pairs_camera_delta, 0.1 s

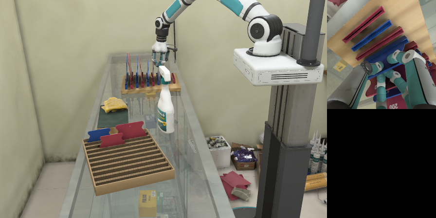R -25 -263 2033, -8 89 45, -99 -3 -12, 1, tips 0 -7 147, 28 -7 145, 6 8 143, -6 7 143, -36 -8 148. Base. Camera 696, -2 -92 -40

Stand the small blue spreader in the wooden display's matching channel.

position x=-5 y=+10 z=+3 rotation rx=+0.2 ry=-0.3 rz=+0.0 grip=-1 thumb thumb_x=+0 thumb_y=+8 thumb_z=-5 index index_x=-1 index_y=+3 index_z=-1 middle middle_x=-9 middle_y=-10 middle_z=-9 ring ring_x=+9 ring_y=-11 ring_z=-9 little little_x=+2 little_y=+5 little_z=-1 | base forward=+0 left=+0 turn_left=+0.0
